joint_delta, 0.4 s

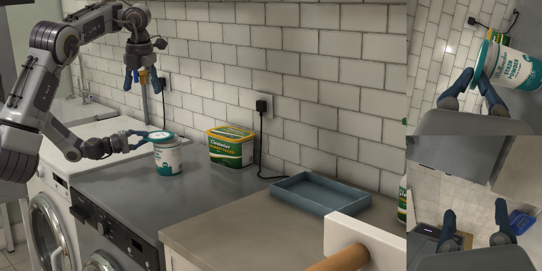R joints 152 -7 33 60 71 -85 105, 413 -94 404, 3 10 -99, 59 -81 -7, 72. L joints 83 42 34 71 -63 18 11, 579 269 145, 93 -35 11, 10 -4 -99, 2. Torso joints 515. Base. Camera -148 -1273 678, 50 81 -30, 84 -55 -6

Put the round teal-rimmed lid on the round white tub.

L473489505473490505501498 B500500500
